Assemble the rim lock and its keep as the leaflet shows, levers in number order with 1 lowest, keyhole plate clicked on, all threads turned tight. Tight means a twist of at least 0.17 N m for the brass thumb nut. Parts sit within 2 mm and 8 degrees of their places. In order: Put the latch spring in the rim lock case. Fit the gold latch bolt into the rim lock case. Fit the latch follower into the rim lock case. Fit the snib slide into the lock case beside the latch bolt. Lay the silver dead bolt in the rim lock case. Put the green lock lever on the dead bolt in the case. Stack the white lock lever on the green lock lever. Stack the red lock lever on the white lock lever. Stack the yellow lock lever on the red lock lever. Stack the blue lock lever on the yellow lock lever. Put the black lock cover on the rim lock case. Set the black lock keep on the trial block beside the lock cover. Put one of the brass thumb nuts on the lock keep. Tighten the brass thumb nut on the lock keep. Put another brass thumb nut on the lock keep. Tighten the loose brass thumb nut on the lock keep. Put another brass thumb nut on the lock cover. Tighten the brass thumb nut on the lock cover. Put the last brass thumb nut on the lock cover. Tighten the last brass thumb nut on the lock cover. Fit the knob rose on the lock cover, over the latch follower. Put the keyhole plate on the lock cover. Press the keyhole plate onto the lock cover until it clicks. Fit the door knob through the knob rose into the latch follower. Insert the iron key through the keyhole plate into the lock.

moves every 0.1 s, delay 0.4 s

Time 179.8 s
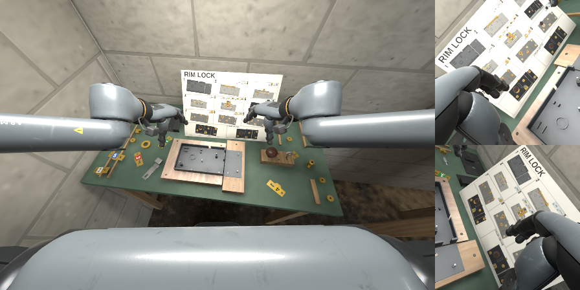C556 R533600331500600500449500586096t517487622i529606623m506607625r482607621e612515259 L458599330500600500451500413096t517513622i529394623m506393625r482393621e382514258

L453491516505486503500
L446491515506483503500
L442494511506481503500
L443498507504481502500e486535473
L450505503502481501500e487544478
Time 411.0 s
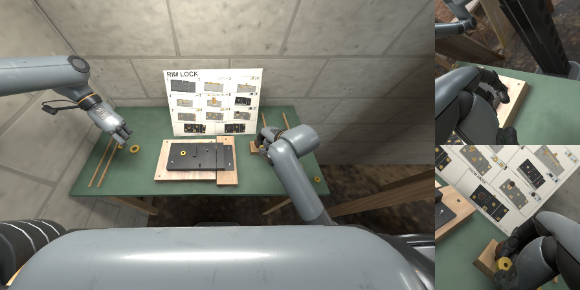C556 R540626330500600501490499599016t517527624i525561625m506559625r486542556e579617232 L408611330500600500418500557021t517479607i526428609m506457574r487460566e378523270

R461514506500508501500e492498526
R479511504500505500500e498497516
R494505501e500498505
hold
hold
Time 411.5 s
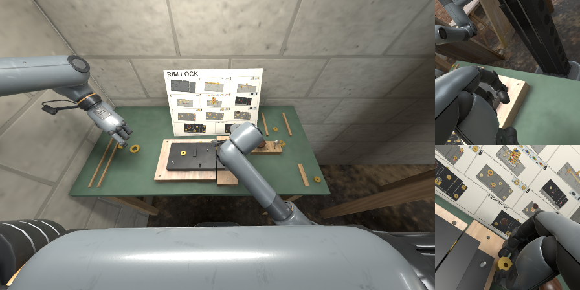C556 R512628335500600501508499600016t517527624i525561625m506559625r486542556e564621248 L408611330500600500418500557021t517479607i526428609m506457574r487460566e379523270

R501500500
hold
hold
hold
hold
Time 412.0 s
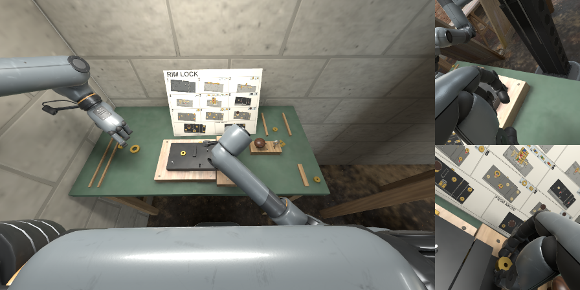C556 R509631336501600501511499599016t517527624i525561625m506559625r486542556e563620252 L408611330500600500418500557021t517479607i526428609m506457574r487460566e378523270

R501500500
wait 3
R501501500499500501500
R501503500499501502500
R501504500499501502500
R501505500
R500505500
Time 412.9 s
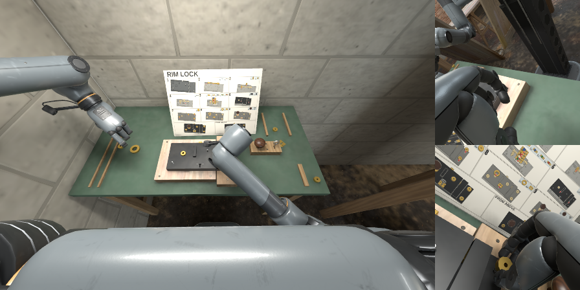C556 R509631336500600501511499599016t517527624i525561625m506559625r486542556e563620252 L408611330500600500418500557021t517479607i526428609m506457574r487460566e378523270

R500505500
R500505500
R500505500
R500504500
hold
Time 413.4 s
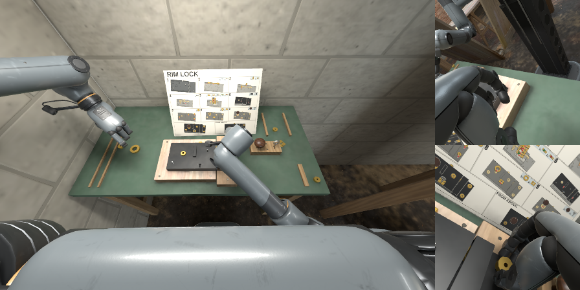C556 R509633336498600500512500599016t517527624i525561625m506559625r486542556e563620250 L408611330500600500418500557021t517479607i526428609m506457574r487460566e378523270

hold
Rt501516496i499492497r500501500
hold
R500500500
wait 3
Rt501510498i500495499m500496499
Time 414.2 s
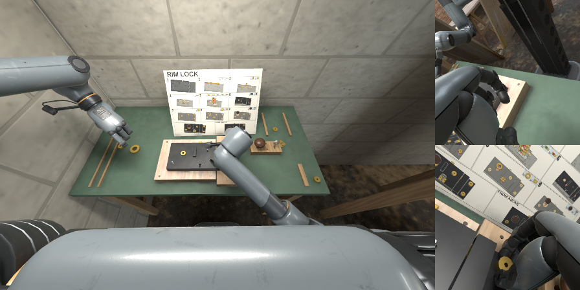C556 R509635336498600500512500599016t516527624i525561624m506559625r486543556e564621250 L408611330500600500418500557021t517479607i526428609m506457574r487460566e378523270

Rt500502500i500499500m500499500
Rt500499500i500501500m500501500
Rt500499500i500501500m500501500
Rt500498500i500502500m500502500
Rt500498500i500503500m500503500
Rt500496499i501505499m500508499r500499503
Rt500500499m500506499r500498506
Ri500503500r500497507
Rt500502500r500499506
R500501500501500500500t500502500r500500504
R501503498503500498500
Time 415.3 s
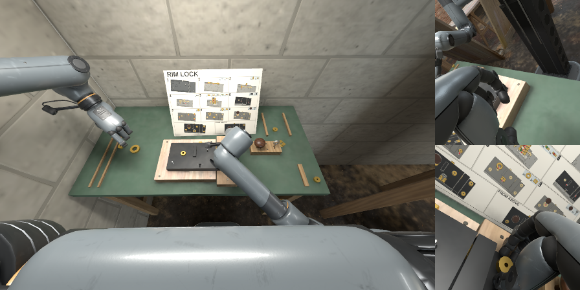C556 R509635336498600500512500599025t516523624i525565625m506565625r486543557e563621250 L408611330500600500418500557021t517479607i526428609m506457574r487460566e378523270

R505503499504500498500
R515502505r500500501
R515501509
R495502509500500499500t500501500
R479502501
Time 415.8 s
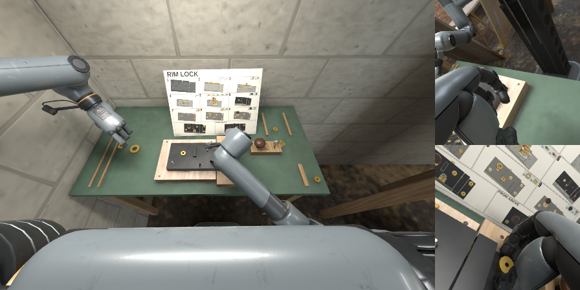C556 R509635336499600502512498599027t516525624i525568624m506568624r487541566e564621249 L408611330500600500418500557021t517479607i526428609m506457574r487460566e378523270

R480502485t504503500
R492502478t508506500
R513502483
R525501496t503501500m500496500
R521501512m500495500e511497505
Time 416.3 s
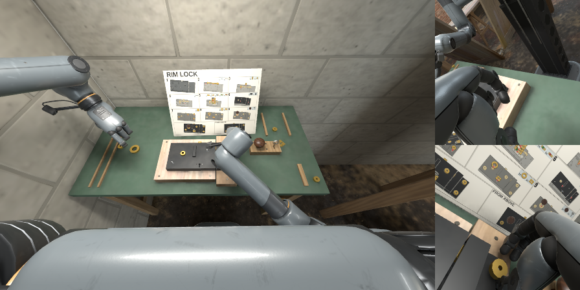C556 R510636338501600504512496599030t510521624i525568624m506568624r487541567e563620251 L408611330500600500418500557021t517479607i526428609m506457574r487460566e378523270

R505501520t500499500i499492499m500499500
R484501517t499499500i500498500
R474501504t498499500
R478501485i500501500
R492501477t507506500
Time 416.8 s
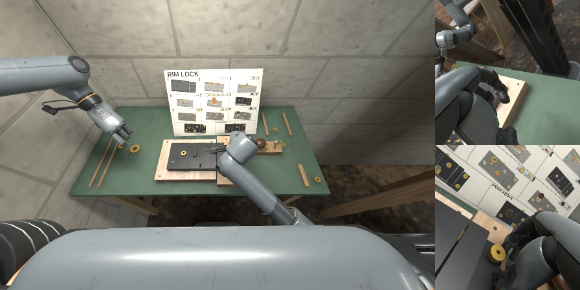C556 R515636335500600504512496599025t520527623i526569625m506568625r487541567e568620246 L408611330500600500418500557021t517479607i526428609m506457574r487460566e378523270

R514501483t505504500
R525502496t502501500
R521502512t499499500m500495499
R505501520i499493499m500499500
R485501517i500498500e490500520
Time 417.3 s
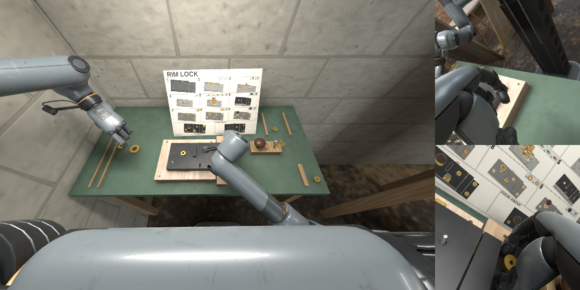C556 R508636334501600504512496599028t517526623i525568625m506572625r487541567e565621247 L408611330500600500418500557021t517479607i526428609m506457574r487460566e379523270

R474501504t499500500
R479501485i500501500
R493501477t508506500
R515501483t505504500
R525502496
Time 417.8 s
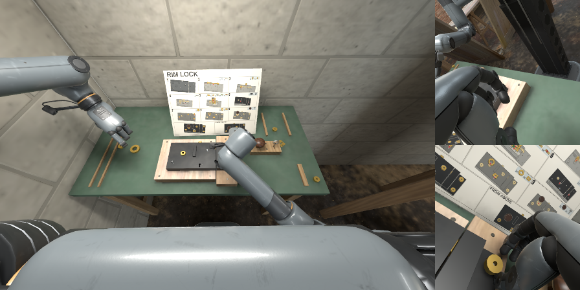C556 R512636339501600504512496599027t514524623i525567625m506568625r487541567e565620250 L408611330500600500418500557021t517479607i526428609m506457574r487460566e378523270

R521502512t501500500i499494499m500495499
R506501520t499499500i499492499m500499500
R485501517t498499500i500498500
R474501504
R479501485i500501500e495501497
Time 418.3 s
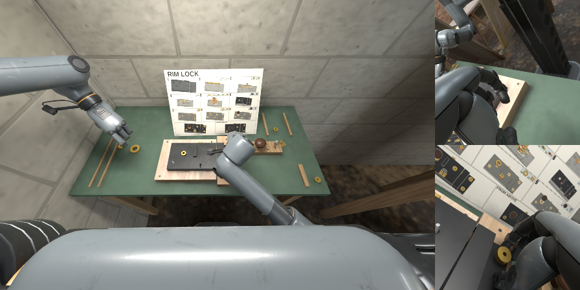C556 R513636333501600504512496599028t519527623i526574625m506569625r487541567e568620245 L409611330500600500418500557021t517479607i526428609m506457574r487460566e379523269

R493501477t508506500
R515501483t505504500
R525502495
R521502512t500501500m500495498
R506501520t498499500i499492499m500499499
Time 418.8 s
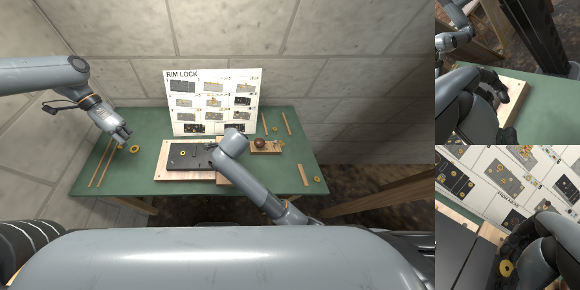C556 R508636336501600504511496599028t514523624i525568625m506568625r487541567e564620250 L408611330500600500418500557021t517479607i526428609m506457574r487460566e378523270

R485501517i500498500
R475501504t499499500
R479501485i500501500
R493501477t508506500e505501485
R515501483t505504500e517499482
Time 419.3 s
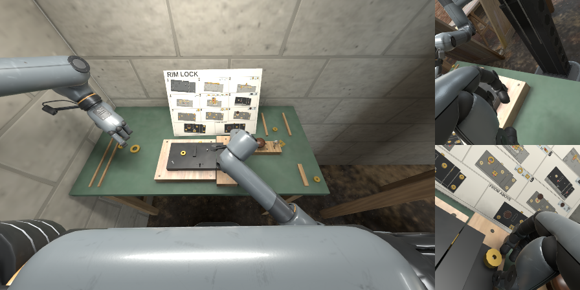C556 R514636338500600504512496599025t518526624i525568625m506567624r487541567e567620249 L408611330500600500418500557021t517479607i526428609m506457574r487460566e378523270

R526502496e518498488
R521502512t499500500m500495499e509498502
R506501520t498499500i499493499m500499500
R485501517i500498500
R475501504t499500500
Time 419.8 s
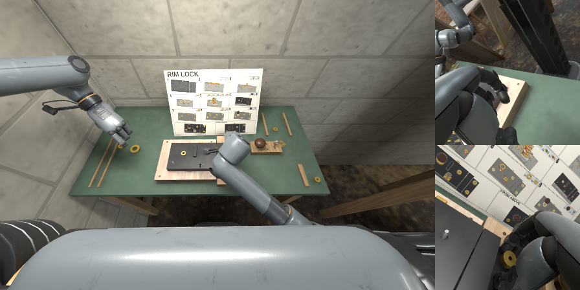C556 R510636333501600504511496599031t518526623i526574625m506572625r487541567e568620246 L409611330500600500418500557021t517479607i526428609m506457574r487460566e379523269

R479501485
R493501477t508506500
R515501483t506504500
R525501496
R521502512t501500500m500495499e511497503
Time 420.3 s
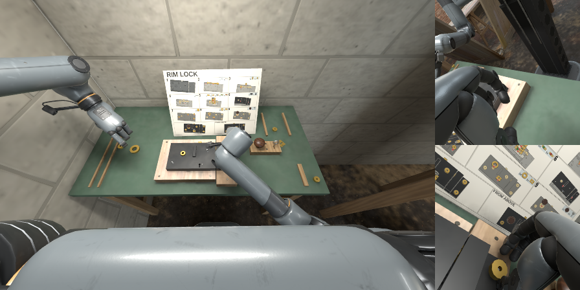C556 R510636338501600503512497599031t510521623i525568625m506568624r487541567e564620251 L408611330500600500418500557021t517479607i526428609m506457574r487460566e378523270

R506501520t498499500i499493498m500499500e501498516
R485501516i500498499
R475501504t498499500
R479501486t503501500i500501500
R493501477t508506500i500501501
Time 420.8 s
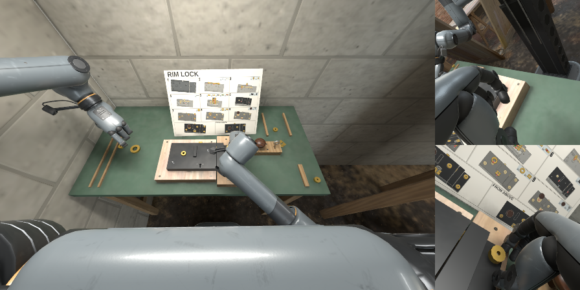C556 R514636335500600504512496599026t519527623i526569625m506568624r487541567e569620247 L408611330500600500418500557021t517479607i526428609m506457574r487460566e378523270

R515501482t505504500
R525501490
R519501494t500500501m500495499
Rt499499500i499491498
R501501498t498498500i499491498m500500499
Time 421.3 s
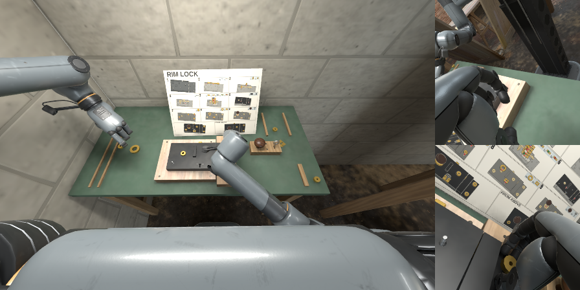C556 R508636334501600504512496599028t516525623i525568624m506571626r487541567e566620248 L408611330500600500418500557021t517479607i526428609m506457574r487460566e379523270

Ri499491498m500501500
Rt498498500i499491498
R500501501t498498500i499491498
R502501512i499491498
R500501522
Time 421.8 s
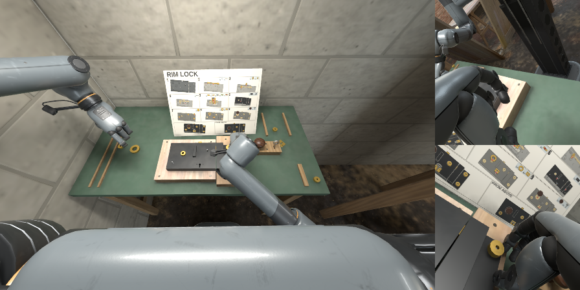C556 R514636332501600504512496599026t518527623i526572625m506567624r487541567e569620244 L408611330500600500418500557021t517479607i526428609m506457574r487460566e378523270

R487501519i500498500e491499520
R476501507i500504501e488500515
R479501488i500505501
R490501477t508506501i500504501
R511501481t506505501
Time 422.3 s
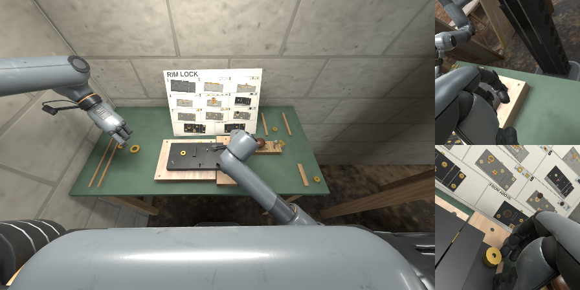C556 R515636337501600504512496599025t516524623i525563623m506568625r487541567e568620249 L408611330500600500418500557021t517479607i526428609m506457574r487460566e378523270

R524501492t504502500
R523502509t502501500m500495499
R510502520i499492499
R489501518t499500500i500497499
R475502507
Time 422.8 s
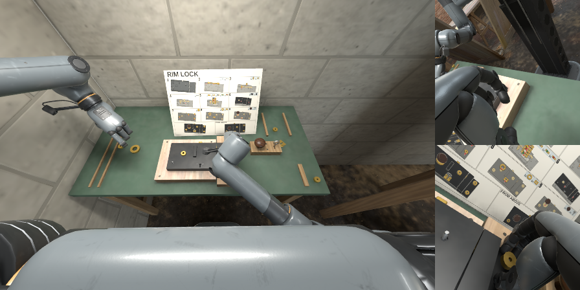C556 R510636333501600504511496599030t517526624i526572625m506573626r487541567e568620247 L409611330500600500418500557021t517479607i526428609m506457574r487460566e379523270

R477502489t502502500i500501500e493502500
R489501478t508506500
R511502481t506505500 L499500500
R525502492t504502500m500498499
R524502508t501500500m500495499
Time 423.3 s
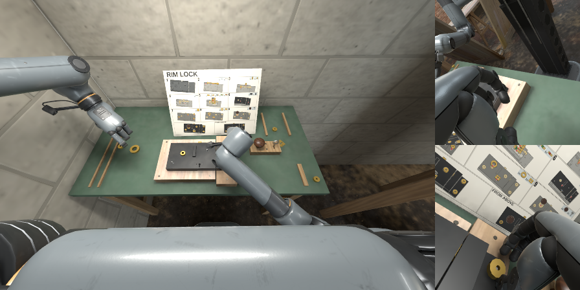C556 R510636339501600503512497599030t510521624i525567624m506568625r487541567e565620252 L408611330500600500418500557021t517479607i526428609m506457574r487460566e378523270

R511501520t499499500i499492499
R489501518t497498500i500497500
R475501507
R477502489t501500500i500501500
R489501478t508505500e503501487
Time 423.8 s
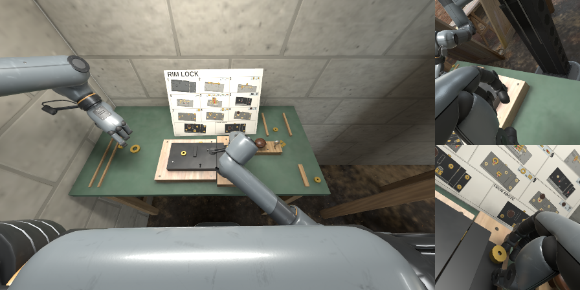C556 R514636335501600504512496599025t521528624i526570625m506568625r487541567e570620247 L408611330500600500418500557021t517479607i526428609m506457574r487460566e378523270

R510501481e515499482
R524502492t503501500m500498499e519498485
R523502508t500500499m500495498
R511501520t499499500i499492499
R490501518t498499500i500496499
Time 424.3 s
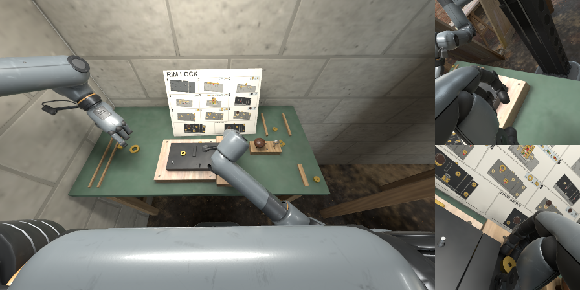C556 R508636334501600504512496599027t516525624i525568625m506570626r487541567e566620249 L408611330500600500418500557021t517479607i526428609m506457574r487460566e379523270

R475501507i500499500
R477501489i500501500
R489501477
R511501481t506505500
R525501492m500498500
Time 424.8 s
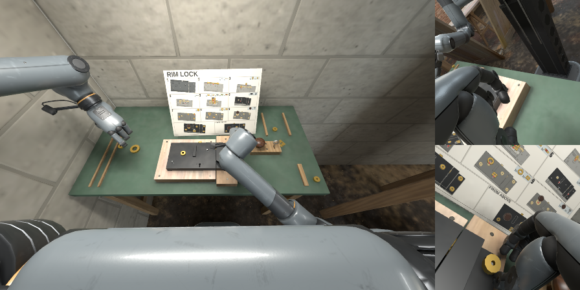C556 R513636339501600504512496599026t515525623i525567625m506568624r487541567e567620251 L408611330500600500418500557021t517479607i526428609m506457574r487460566e378523270

R523501508t501501500m500495499e514496500
R510501520t499500501i499492499
R489501518t498499501i500497500
R475501507
R477502489i500501500
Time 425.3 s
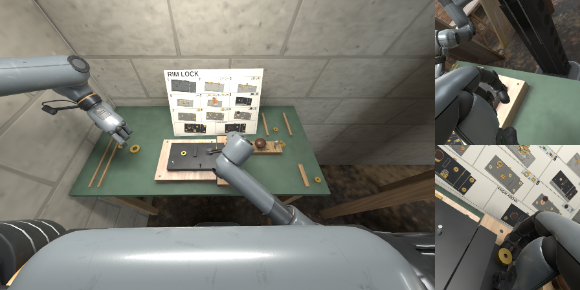C556 R513636333501600504512496599029t519527623i526574625m506569625r487541567e569620246 L408611329500600500418500557021t517479607i526428609m506457574r487460566e379523269

R488502477m500501500
R511502480t507505499
R525502492t504501499m500498500
R523502509m500495499
R510501520i499492499
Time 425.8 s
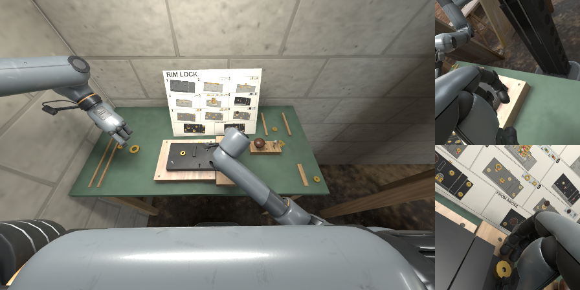C556 R508636337501600504511496599029t512522624i525568625m506568624r487541567e565620252 L408611330500600500418500557021t517479607i526428609m506457574r487460566e378523270

R488501517t499499501i500497500e491500519
R474501507t499499500e487501515
R477501489i500501500
R488501477t509505500
R510501481t506505500
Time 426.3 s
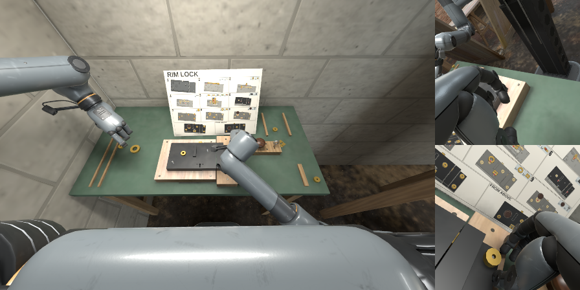C556 R515636336501600504512496599025t519527623i526569625m506568625r487541567e569620249 L408611330500600500418500557021t517479607i526428609m506457574r487460566e378523270

R524501492
R523501508t499500500
R510501520i499492499
R489501518t497499500i500497499
R475501507t498499500i500499500
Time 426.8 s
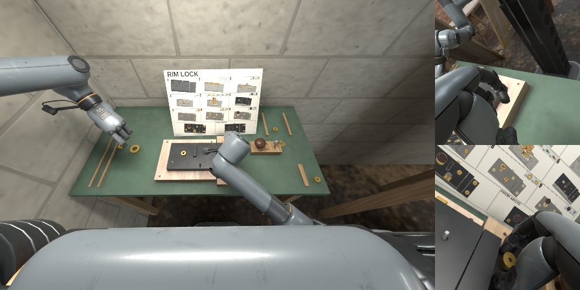C556 R510636333501600504511496599029t519526623i526572625m506572626r487541567e568620248 L409611330500600500418500557021t517479607i526428609m506457574r487460566e379523269

R477501488i500501500e493502500
R489501477t508504501e503502488
R511501481t506504500e514500481
R524501489t503502500
R521502493t502501500
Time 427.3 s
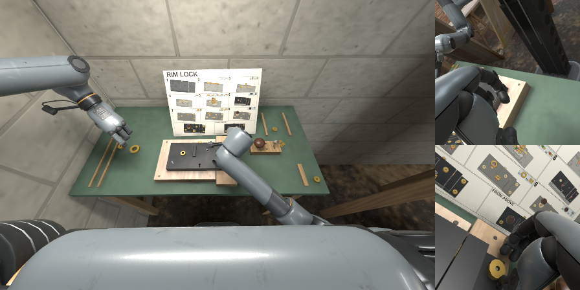C556 R510636339501600503512497599030t509521623i525567624m506568624r487541567e566620252 L408611330500600500418500557021t517479607i526428609m506457574r487460566e378523270

Rt500500501i499491499
R502501497i499491499
Rt498497500i499491498
Rt497497500i499491498
R500501500t497496500i499491498
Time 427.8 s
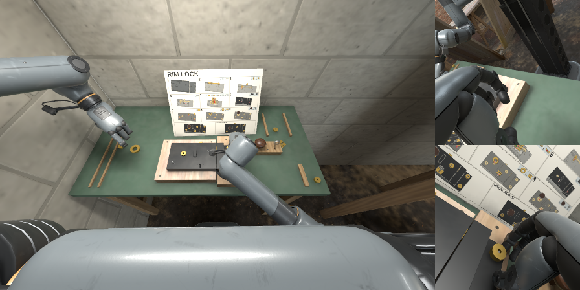C556 R514636332501600504512496599028t519527623i526575625m506568625r487541567e571619245 L408611329500600500418500557021t517479607i526428609m506457574r487460566e379523269

R502501510t497497500i499491498
R501501521t497497500
R489501519i500497500
R477501510t499501500i500504501
R478501492i500505501
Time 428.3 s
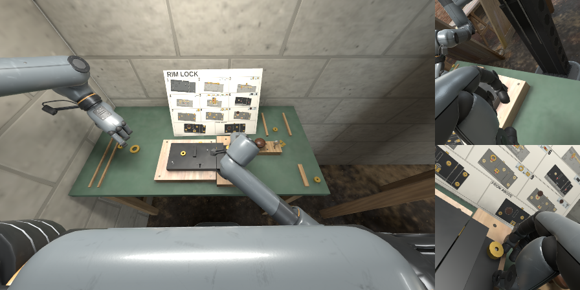C556 R515636332501600504512496599026t518526624i526570625m506568624r487541567e571619245 L408611330500600500418500557021t517479607i526428609m506457574r487460566e378523269

R486501477t507505501
R507501479t507506500e513500482
R524501489t505503500i500501500m500499500e522497484
R524502505m500495499
R513501519t501500500i499492499
